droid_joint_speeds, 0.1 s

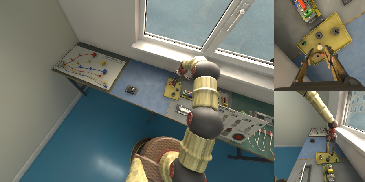R joints -8 55 22 60 0 42 -52, 750 105 86, 0 0 -100, -87 50 0, 42. Torso joints 378. Camera 41 220 1050, 42 19 -89, 41 -91 0

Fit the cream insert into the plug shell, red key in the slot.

[-0.01, 0.04, 0.01, -0.02, 0.00, -0.03, 0.01, 0.68, 0.000]
